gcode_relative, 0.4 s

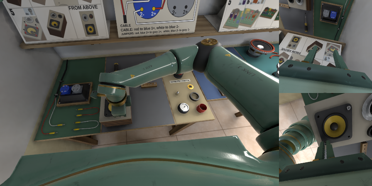R 307 58 138, 0 0 -100, 100 2 0, 8. L 578 422 473, 23 -11 -97, 3 99 -11, 53. Base. Head -5 59. Camera 126 -5 596, 51 -4 -86, -9 -100 0

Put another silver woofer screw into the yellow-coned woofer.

T1 G91 G1 X-0.5 Y0.4 Z-8.5 A0.0 B0.0 C0.0 S0.0
